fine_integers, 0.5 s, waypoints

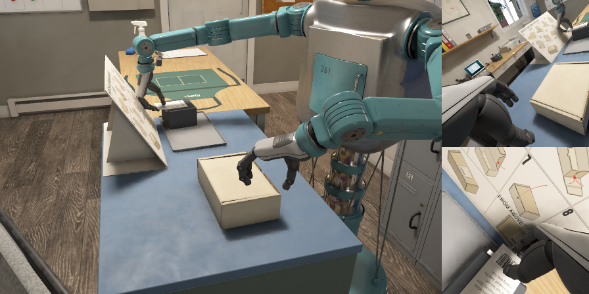R 502 -498 937, -60 12 -79, 78 -15 -61, 14, tips 16 32 124, 21 61 126, 4 60 126. L 600 242 1023, -8 -25 -97, -69 71 -13, 62, tips 16 -8 125, 21 -85 125, 4 -85 126. Base. Camera 1042 739 1430, -49 -75 -45, -83 55 0
50193,-49847,93733,-19921,-16353,5501,1398,1567,3173,12445,2087,6112,12556,396,6030,12564,59985,24235,102261,10936,-27530,3010,6222,1553,-790,12468,2113,-8503,12487,378,-8521,12557,0,0,0

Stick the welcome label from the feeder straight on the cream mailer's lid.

50493,-49834,94243,-19506,-16040,5979,0,1502,4033,12450,2089,4978,12578,396,5071,12573,60020,24248,102263,10934,-27526,3020,6175,1560,-799,12471,2179,-8477,12521,384,-8451,12543,-6,-1,-1
